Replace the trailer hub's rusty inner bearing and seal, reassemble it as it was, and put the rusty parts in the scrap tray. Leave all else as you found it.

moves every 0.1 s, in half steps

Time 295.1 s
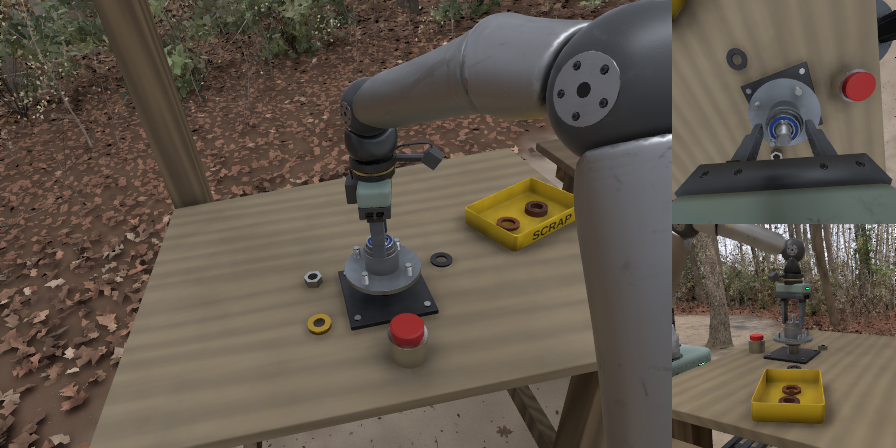C533 R504606395500600500488500401060e543524317

R508454505500492500500
R520448513500492500500
R538466525500490500500
R558498536500490500500
R567534544498490499500
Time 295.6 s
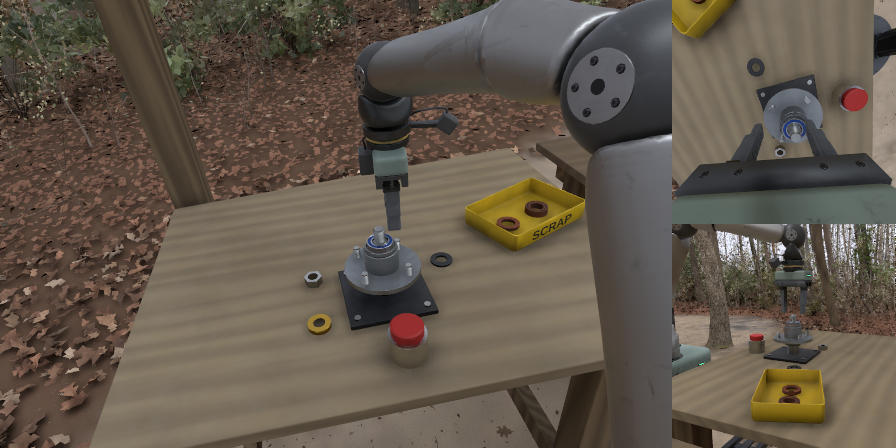C533 R512597401500600500497500400060e546525317

R567558544498490499500
R562570541500492500500
R555576536502492501500
R549584532502490501500
R542590527501490498500
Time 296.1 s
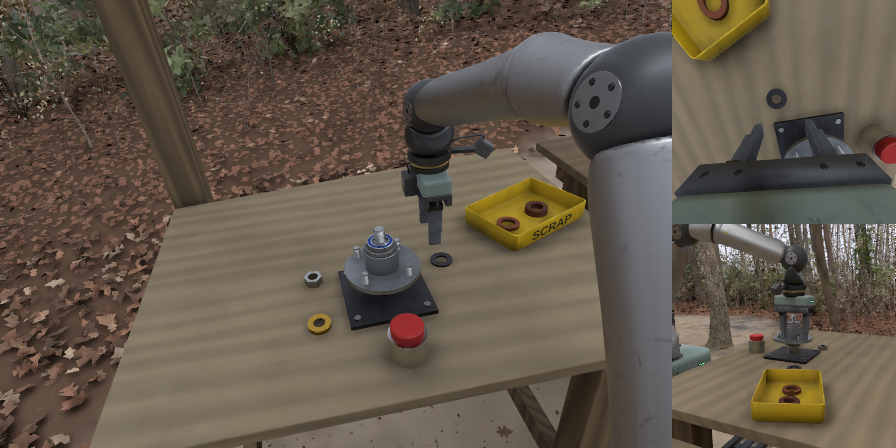C533 R528616411500600500507500400060e553532328

R531580518501490498500
R515560510500490500500
R505536503500494500500
R502516501
hold
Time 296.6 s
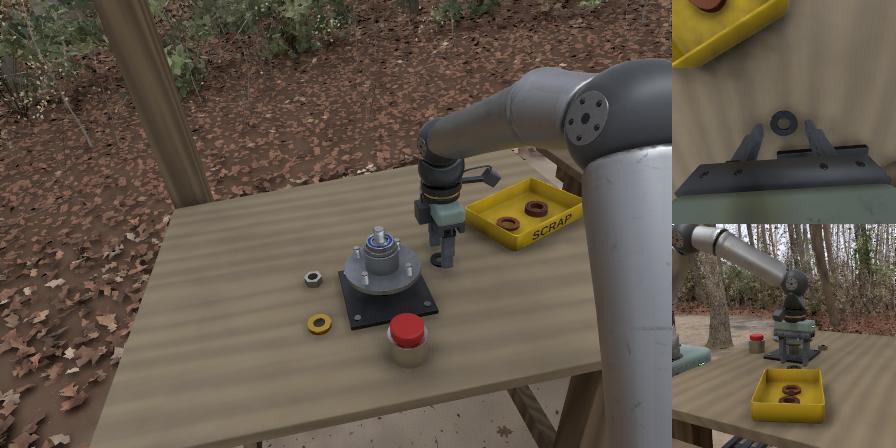C533 R533631414500600500513500401060e555538333

hold
hold
R500506500
R500514500
R500516500
R500512500
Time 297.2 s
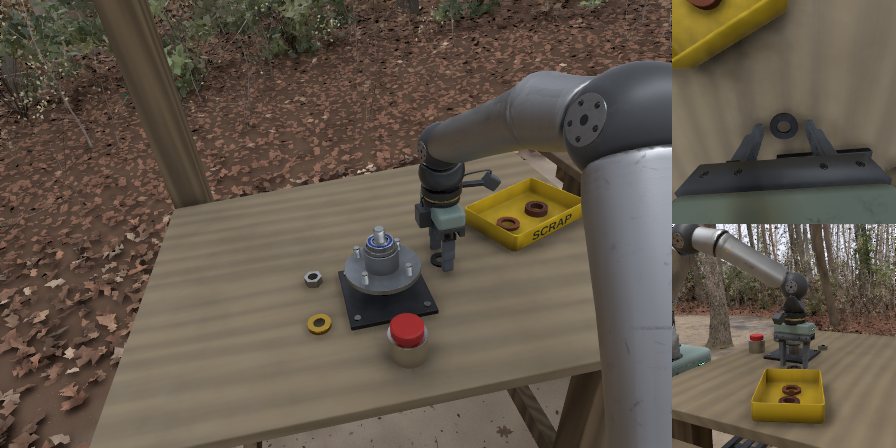C533 R533633414500600500513500401060e555538334

hold
hold
hold
R500500500500500500467
hold
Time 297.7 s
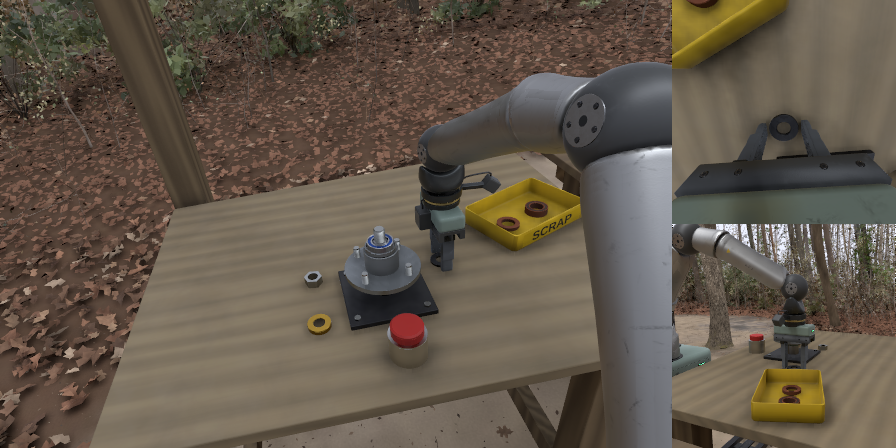C533 R533634414500600500513500401048e555539334

hold
hold
R500492500500498500500
R500474500
R497450498500496500500
R492426495500492500500
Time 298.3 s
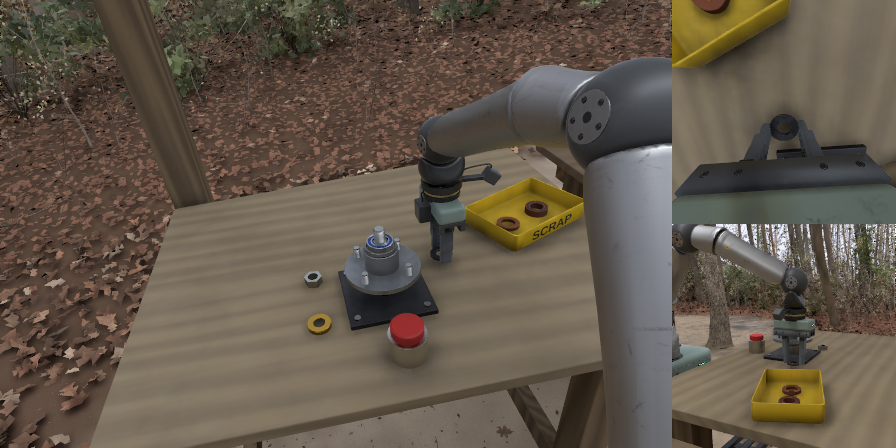C533 R533630414500600500514500401038e555537332

R483414489500490500500
R475410484500490500500
R465416477500490500500
R454422472500490500500
R444432466500490500500
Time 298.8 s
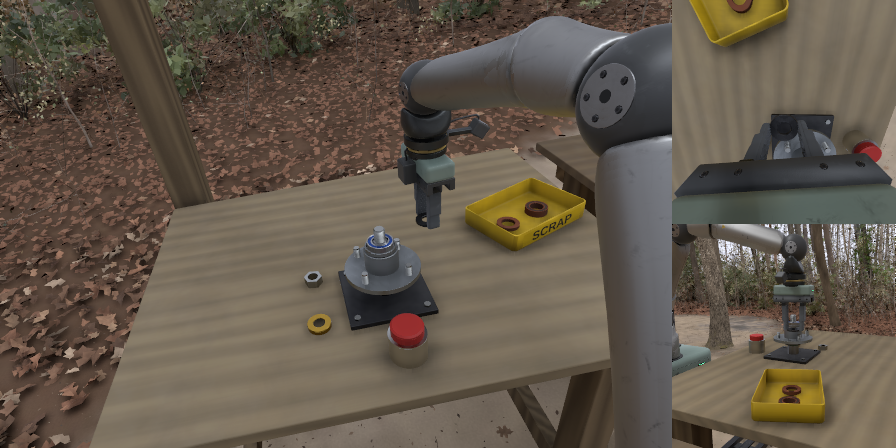C533 R524604409500600500524500403038e551529324

R437442461500490500500
R431456455500490500500
R428470453497488501500
R440488461497490501500
R460506474500490500500
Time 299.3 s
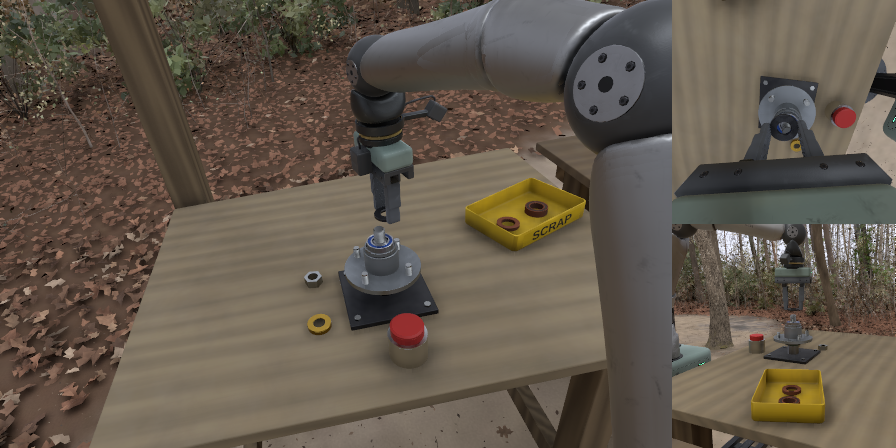C533 R508594398500600500534500406038e545524316

R480512487500492500500
hold
R498502499
R500500500
hold
hold
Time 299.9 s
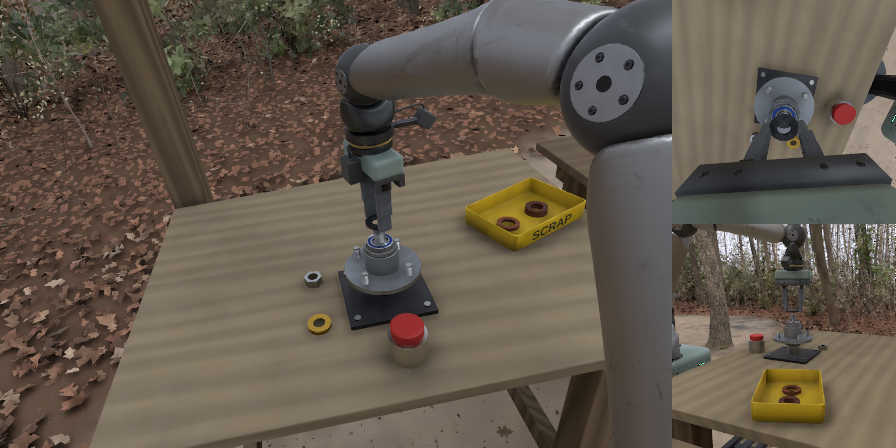C533 R504595395500600500537500407038e544524316

R500504500e508502503
R500510500
R502516501
R500524500
R500532500
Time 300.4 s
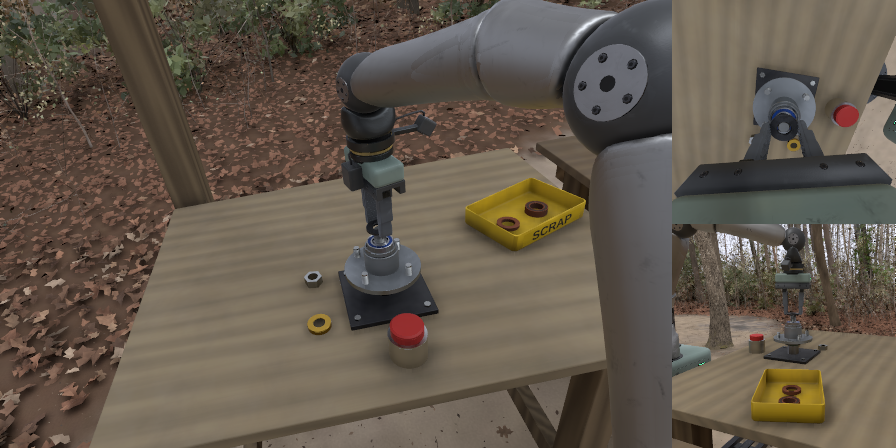C533 R504599395500600500537500407038e545524317

R500530500
R500522500
R500514500
hold
hold
